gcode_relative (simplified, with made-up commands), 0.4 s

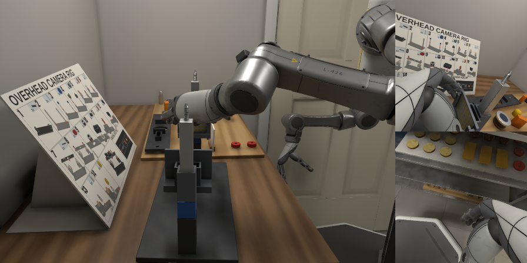R 300 -20 556, -62 1 -78, 73 36 -58, 104, tips 9 -10 133, 25 112 135, 7 113 135, -11 113 131. L 403 621 962, 41 -70 -58, -86 -52 1, 74, tips 11 -5 134, 26 -95 135, 8 -96 135, -11 -47 60. Base. Camera 7 1220 1177, 51 -79 -33, -84 -54 0

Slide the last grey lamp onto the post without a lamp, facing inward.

T2 G91 G1 X-2.3 Y2.8 Z2.4 A0.0 B0.0 C0.0 S77.9
T2 M100 (thumb) -1.2 28.4 2.0
T2 M100 (index) 1.6 -15.3 0.7
T2 M100 (middle) 0.8 -15.0 2.0
